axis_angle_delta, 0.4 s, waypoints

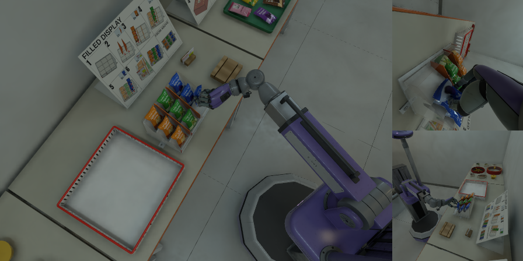R 709 178 107, 81 40 -43, -43 90 2, 21, tips 18 28 122, 21 66 123, 2 63 123, -9 31 78, -18 32 70. Base. Camera 317 501 1097, 27 -21 -94, -60 -80 1

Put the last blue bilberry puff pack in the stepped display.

position: -1.6 0.2 -4.4; gripper: 2.0; thumb: 0.0 0.2 -0.1; index: 0.0 -0.1 -0.1; middle: 0.0 -0.1 0.1; ring: -0.1 0.0 0.0; little: 0.0 0.0 0.1
base: 0.0 0.0 0.0
